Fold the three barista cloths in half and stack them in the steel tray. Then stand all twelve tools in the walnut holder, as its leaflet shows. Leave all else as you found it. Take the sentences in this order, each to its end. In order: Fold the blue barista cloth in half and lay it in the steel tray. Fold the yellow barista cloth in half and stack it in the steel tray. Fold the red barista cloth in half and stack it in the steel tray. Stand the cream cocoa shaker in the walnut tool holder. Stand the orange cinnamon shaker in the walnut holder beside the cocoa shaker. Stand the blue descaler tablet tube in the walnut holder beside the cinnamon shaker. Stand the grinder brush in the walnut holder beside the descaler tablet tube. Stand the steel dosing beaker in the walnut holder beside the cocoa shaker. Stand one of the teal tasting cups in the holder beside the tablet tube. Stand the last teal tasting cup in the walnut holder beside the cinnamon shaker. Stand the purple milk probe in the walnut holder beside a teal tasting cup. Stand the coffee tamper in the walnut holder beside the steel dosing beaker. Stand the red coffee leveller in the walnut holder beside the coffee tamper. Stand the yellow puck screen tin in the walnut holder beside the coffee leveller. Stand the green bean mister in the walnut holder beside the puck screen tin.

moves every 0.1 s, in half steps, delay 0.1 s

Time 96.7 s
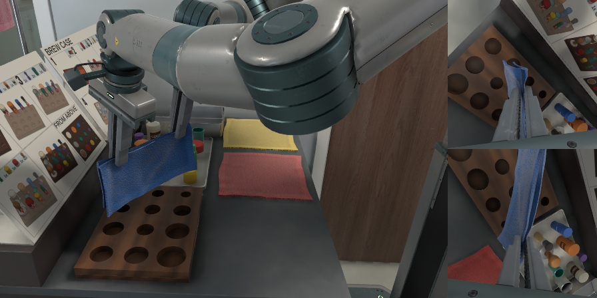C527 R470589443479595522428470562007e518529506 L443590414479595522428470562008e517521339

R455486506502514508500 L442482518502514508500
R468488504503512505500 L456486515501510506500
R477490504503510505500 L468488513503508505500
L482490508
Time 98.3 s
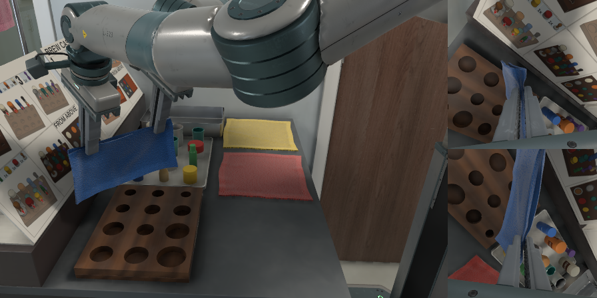C527 R462587444477594526435466567007e516527503 L433587417477594526434465567008e514518344

hold
hold
hold
hold
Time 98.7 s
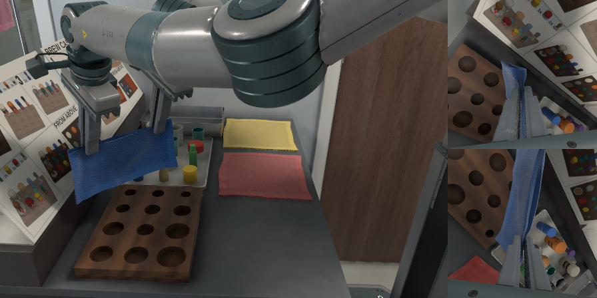C527 R462587444477594526435466567007e516527503 L433587417477594526434465567008e514518344

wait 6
B500500499
B501500497
B502500495
B502499493
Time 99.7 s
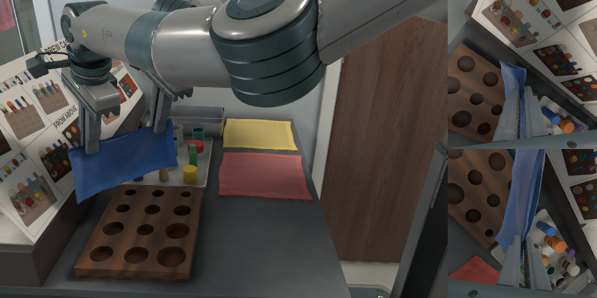C527 R462587445477594526435465568007e516527504 L432587418477594526435465568008e512518345

B502499491
B503499489
B503499487
B504499486
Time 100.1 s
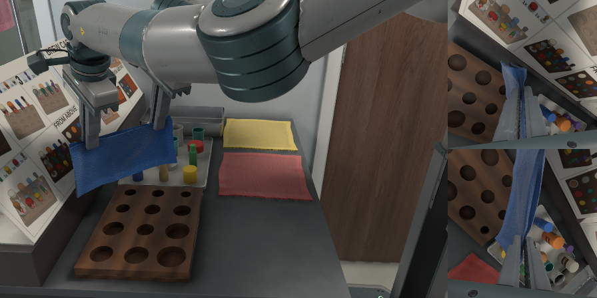C527 R461587450478594527437466570007e517527507 L431587425478594527437465570008e509518349

B504499485
B504499484
B504499483
B505498482
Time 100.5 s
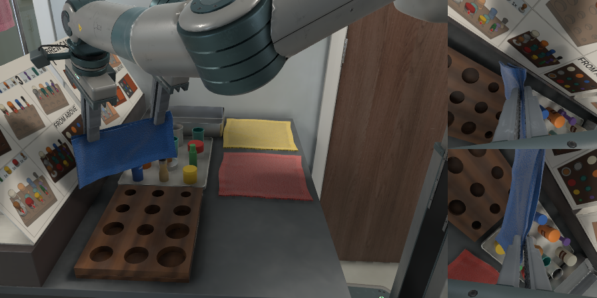C527 R460588458479594528441466573007e519527513 L428587435479594528440465572008e503518355

B505498482
B505498483
B504499483
B504499483
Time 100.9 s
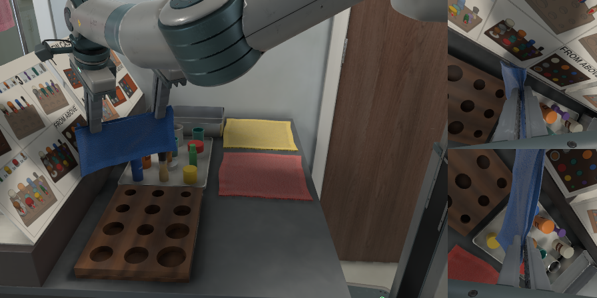C527 R460588468481594529444466576007e521527519 L426587446481594529444465575008e497518363

B504499483
B504499484
B504499486
B504499487
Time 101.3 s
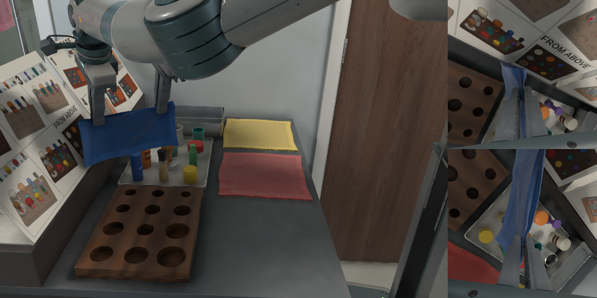C527 R460587476482594529448466578007e523527524 L426587455482594530448465578008e492518369

B503499489
B502499490
B502499492
B502499494
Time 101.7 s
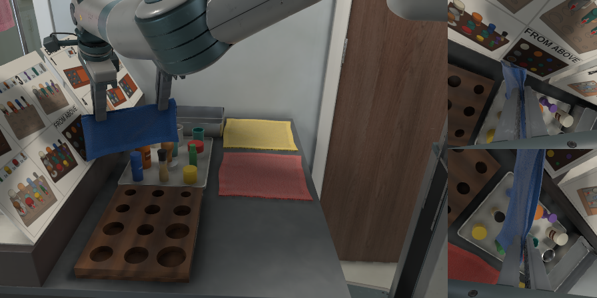C527 R460587481483594530450466580007e525527528 L425587462483594530450465579008e489518373

B501500496
hold
hold
hold
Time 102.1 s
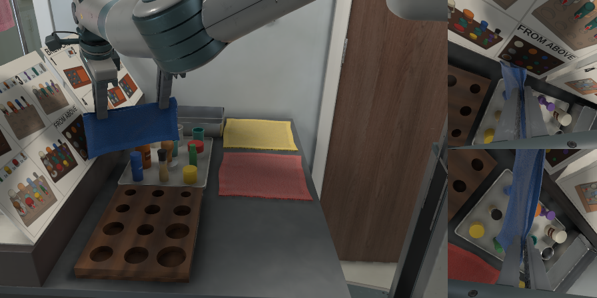C527 R460588483483594530451466580007e525527528 L425587463483594530451465580008e488518375

hold
hold
hold
hold
